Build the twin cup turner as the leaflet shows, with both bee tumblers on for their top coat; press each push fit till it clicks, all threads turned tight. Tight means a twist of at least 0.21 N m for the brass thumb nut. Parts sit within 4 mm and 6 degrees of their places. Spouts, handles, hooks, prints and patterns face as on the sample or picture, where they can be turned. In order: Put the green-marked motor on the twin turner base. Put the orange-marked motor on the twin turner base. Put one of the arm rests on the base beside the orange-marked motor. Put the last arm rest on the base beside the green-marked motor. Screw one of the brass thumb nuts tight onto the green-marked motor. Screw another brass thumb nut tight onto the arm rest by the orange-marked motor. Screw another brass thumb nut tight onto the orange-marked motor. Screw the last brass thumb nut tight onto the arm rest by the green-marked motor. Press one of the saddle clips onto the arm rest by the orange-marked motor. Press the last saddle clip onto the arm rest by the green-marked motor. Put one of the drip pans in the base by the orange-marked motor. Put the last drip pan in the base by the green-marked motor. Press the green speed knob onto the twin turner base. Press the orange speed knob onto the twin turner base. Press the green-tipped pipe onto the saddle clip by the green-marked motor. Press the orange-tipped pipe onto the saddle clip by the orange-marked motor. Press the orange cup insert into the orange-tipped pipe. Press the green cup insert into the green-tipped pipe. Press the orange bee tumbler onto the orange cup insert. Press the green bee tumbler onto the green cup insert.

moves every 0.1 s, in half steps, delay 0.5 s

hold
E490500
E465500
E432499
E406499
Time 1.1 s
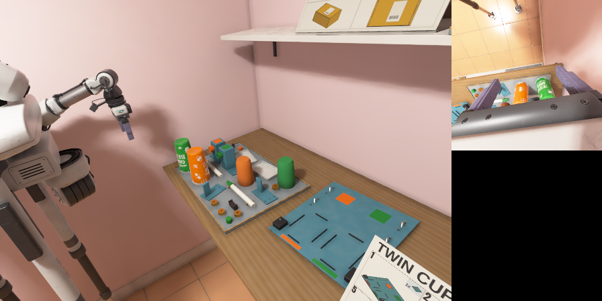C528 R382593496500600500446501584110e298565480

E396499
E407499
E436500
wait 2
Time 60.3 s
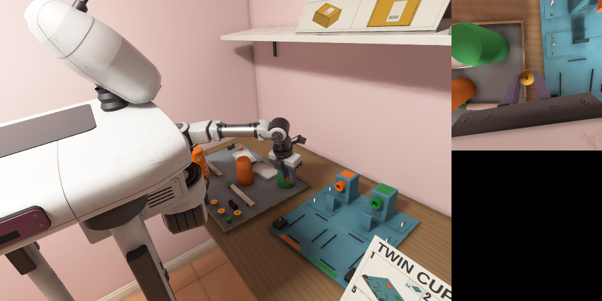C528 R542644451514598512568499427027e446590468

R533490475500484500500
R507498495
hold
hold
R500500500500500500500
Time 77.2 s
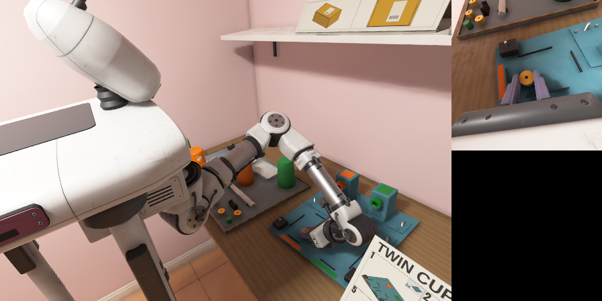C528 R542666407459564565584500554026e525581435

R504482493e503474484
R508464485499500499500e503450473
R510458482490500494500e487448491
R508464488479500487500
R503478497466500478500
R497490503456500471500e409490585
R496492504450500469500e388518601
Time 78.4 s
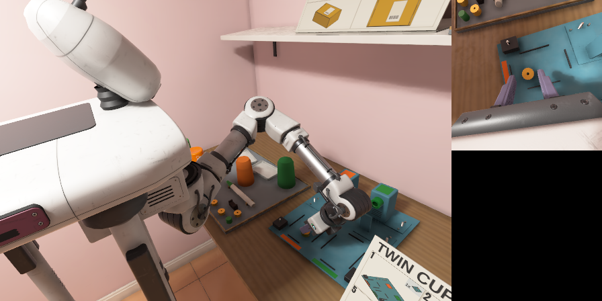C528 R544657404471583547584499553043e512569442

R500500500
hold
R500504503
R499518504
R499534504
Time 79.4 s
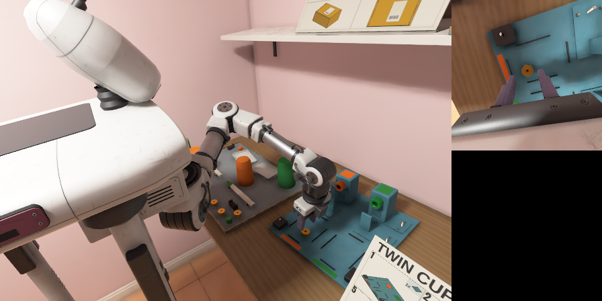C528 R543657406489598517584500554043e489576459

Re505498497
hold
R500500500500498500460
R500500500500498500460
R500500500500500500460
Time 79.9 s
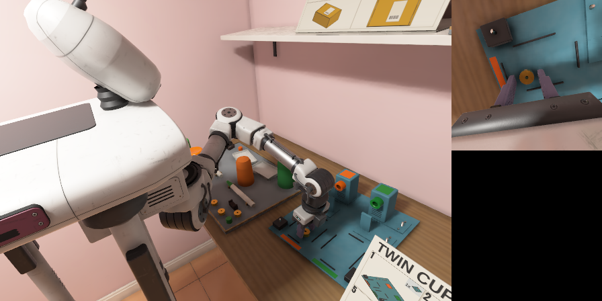C528 R542666407489598518584500554043e490581460

hold
R500500500500500500467
hold
hold
hold
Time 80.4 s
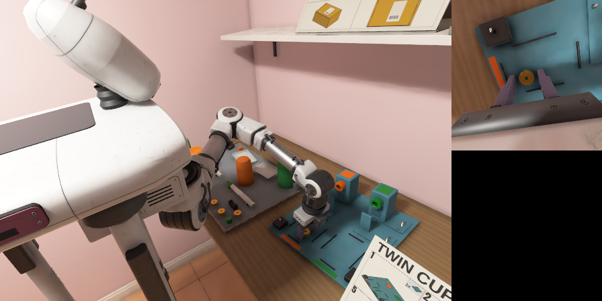C528 R543667406489598518584500554043e491581460

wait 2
R501476499
R507450495
R522432490e509466484
R540428482e524464476
R565434469e548472468
R586448461500498500500e571486456
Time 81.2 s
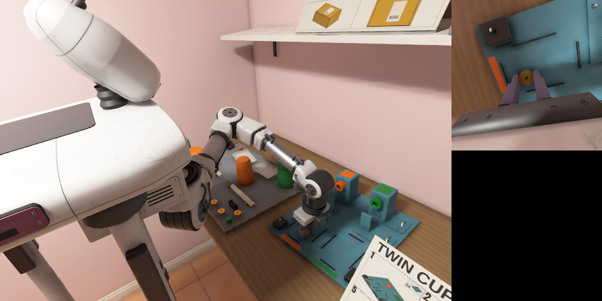C528 R543667406489598518584500554026e491581460

R605464457e588498447
R615480458500498500500e591508440
R620490462500498500500e590516435
R623496470e585522431
R625506486501498499500e577528432
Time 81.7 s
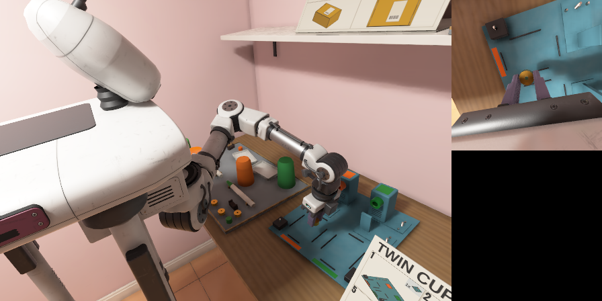C528 R551650402489598517584500554026e495573455

R626518503e568534432
R620530524500498497500e562542437
R610540542500496497500e552546442
R594544551e542550449
R575544551e536546454
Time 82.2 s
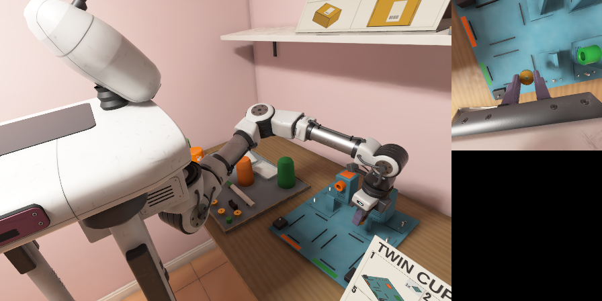C528 R581644392487598517583501556026e519576439

R550542540e525536466
R530536527e513526479
R514522515
hold
R500502503
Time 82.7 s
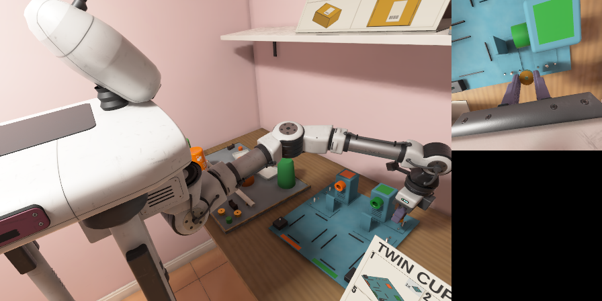C528 R611652398487598516581502558026e535587422

hold
hold
R500504500
R500508500
R501510501
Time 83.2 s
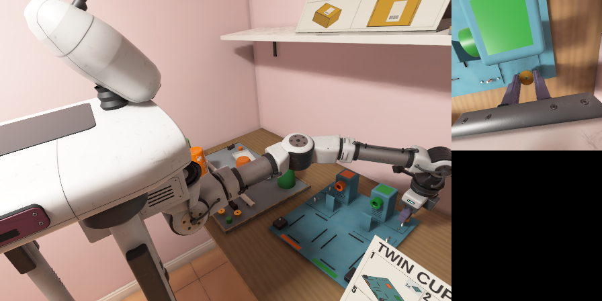C528 R619659403488598517582500558026e539593417

R500508503
R499506501
R500506500
R500508500
R500510500
R500512500
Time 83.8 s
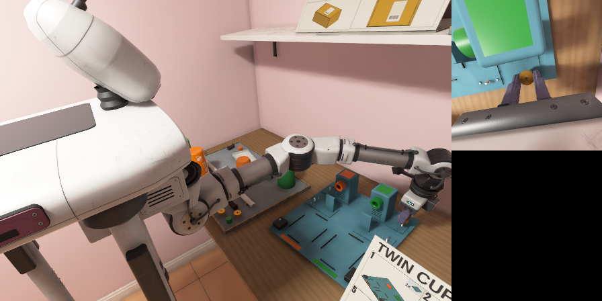C528 R619661404488598517582501558026e539594417

R500510500501500501500
R500510500
R500508500
hold
R499502501
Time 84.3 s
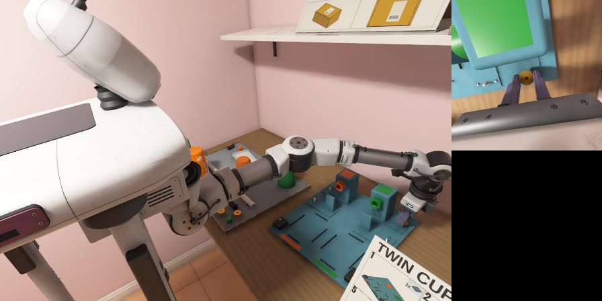C528 R619663404488598517582500558026e539595417

hold
hold
R500500500
hold
hold
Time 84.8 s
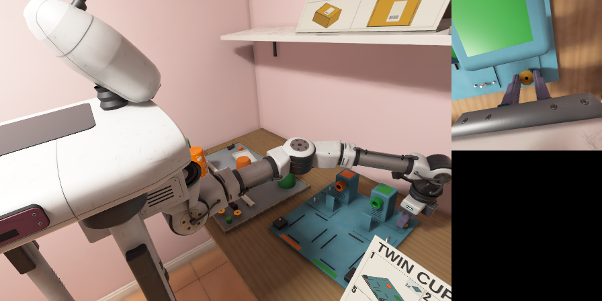C528 R619665404487598517582501558026e539596416

hold
R500500500500500500510
R500500500500500500504
R497502503
R492504512
R487504515
R485502508
R493500493
R510500474500500500500
R521500465
R524500479
R514500502
R493500529
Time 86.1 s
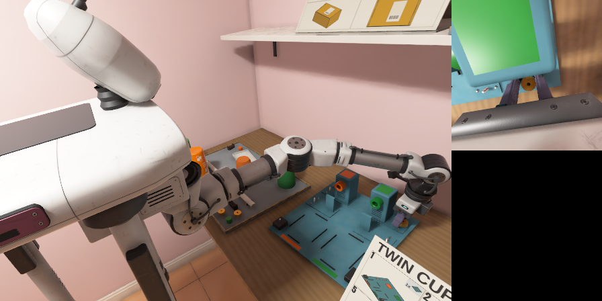C528 R617665406488598517582500558031e537596420

R478500534
R477500520e481484537
R488500495
R507498471
R521500465
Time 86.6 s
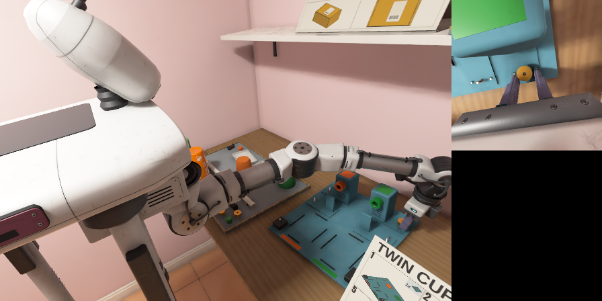C528 R621665402487598517582500558031e540598413

R524500479
R513500504
R492500530
R478500537
R477500520
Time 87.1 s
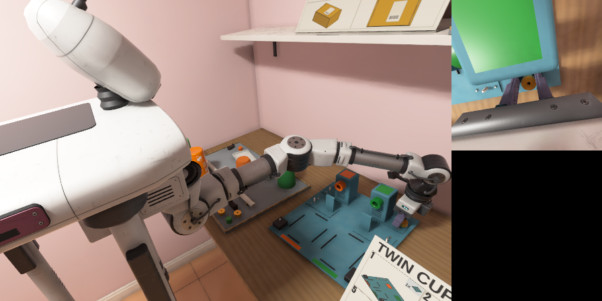C528 R618665405488598518581500558031e538596418

R488500495
R508500470
R521500465
R524500479
R513500504e510498480
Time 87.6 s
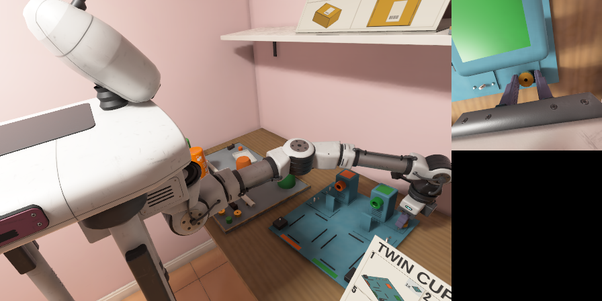C528 R618666405487598517582501558031e538597418

R492500530
R478500537
R476500521
R487500494
R507500471
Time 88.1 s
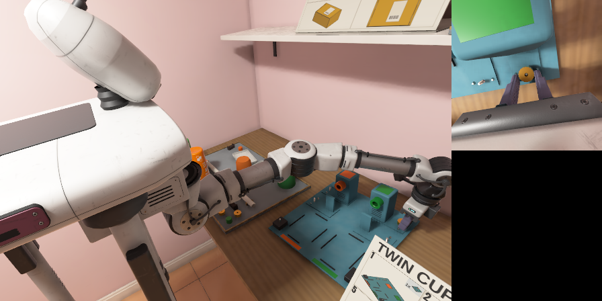C528 R620666402488598517582500558030e540598414

R521498465
R524498479
R513500504
R493500529
R479500535
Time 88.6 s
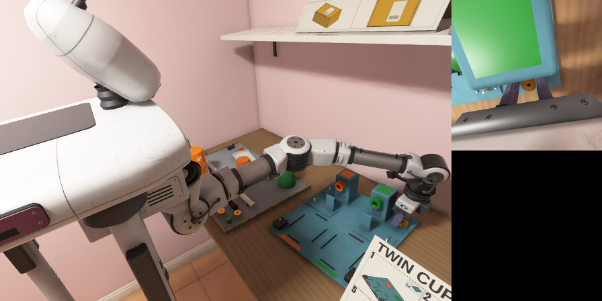C528 R617666406488598517581500558031e537596420

R477500520e480486538
R487500496e492490515
R507500471e510498480
R521500465
R524500479
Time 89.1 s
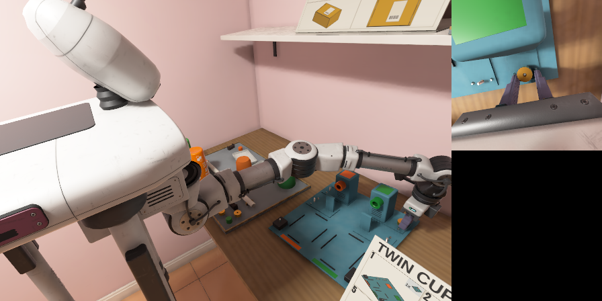C528 R620665403487598517582501558031e540598415

R513500504
R492500530
R478500537
R476500521
R488500495
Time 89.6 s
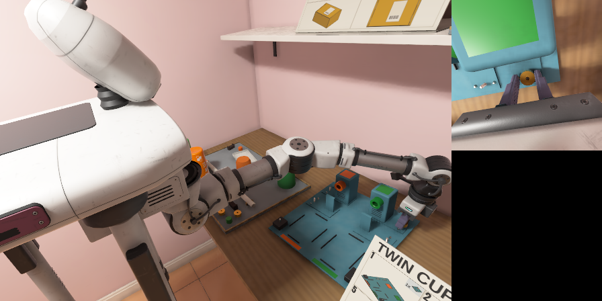C528 R619665403488598518581500558031e539597416

R508500470
R521500465
R523500480
R513500504
R493500529e492492517
